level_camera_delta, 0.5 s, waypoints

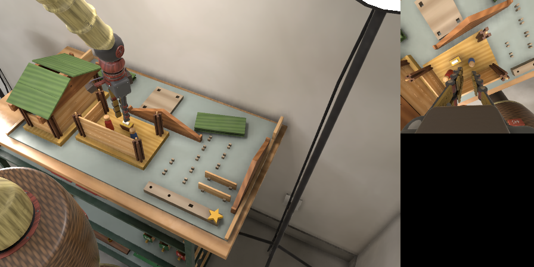R -257 861 793, -2 100 2, 59 3 -81, 22. Base. Camera 1025, 0 77 63, 100 0 0

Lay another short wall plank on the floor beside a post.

R676503406498567498499 B500500500
